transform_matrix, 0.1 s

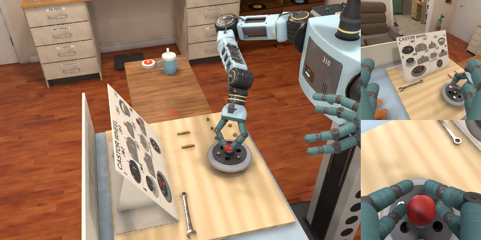R 410 18 120, 34 55 -76, 86 -52 0, 12, tips 19 -16 128, 19 12 127, -19 26 131, -19 -25 131. L 333 345 445, 78 -56 -27, -55 -83 11, 112, tips 19 66 131, 19 -66 131, -19 -66 131, -19 66 131. Base. Camera 721 883 942, -14 -78 -62, -98 21 -4
right matrix: 0.392 0.856 0.336 0.410 0.655 -0.516 0.552 0.018 0.646 0.003 -0.764 0.120; gripper: 0.012; thumb: 0.019 -0.016 0.128; index: 0.019 0.012 0.127; middle: -0.019 0.026 0.131; ring: -0.019 -0.025 0.131
left matrix: 0.287 -0.550 0.784 0.333 -0.066 -0.828 -0.557 0.345 0.956 0.109 -0.274 0.445; gripper: 0.112; thumb: 0.019 0.066 0.131; index: 0.019 -0.066 0.131; middle: -0.019 -0.066 0.131; ring: -0.019 0.066 0.131
base: 0.000 0.000 0.000

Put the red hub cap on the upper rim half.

right matrix: 0.382 0.865 0.325 0.403 0.664 -0.501 0.554 0.006 0.643 0.004 -0.766 0.115; gripper: 0.011; thumb: 0.019 -0.017 0.129; index: 0.019 0.011 0.127; middle: -0.019 0.010 0.126; ring: -0.019 -0.010 0.126
left matrix: 0.288 -0.549 0.785 0.334 -0.066 -0.829 -0.555 0.345 0.955 0.108 -0.275 0.445
